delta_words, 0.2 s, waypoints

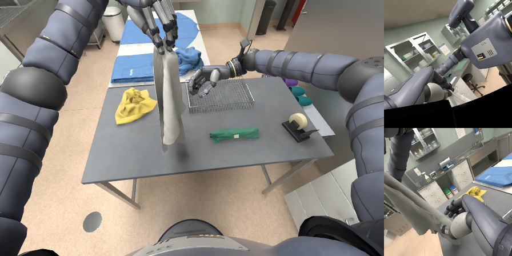R 16 389 437, -55 42 -72, -80 0 60, 25, tips 15 26 124, 21 66 125, 4 66 125, -12 66 121, -28 68 109. L -66 189 357, 41 83 -39, -60 56 57, 0, tips 11 -44 124, 22 -49 125, 3 -52 126, -13 -47 122, -27 -49 110. Base. Head -6 54. Camera 1531, 0 81 58, 100 0 0

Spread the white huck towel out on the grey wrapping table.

R left 8 down 4 near 7 ccw 1 close 5t500503499i500498500m500500500r500500500l500500500 L right 0 open 1t507470484i496517492m502511494r500499500l500500500 B500500500 E499500
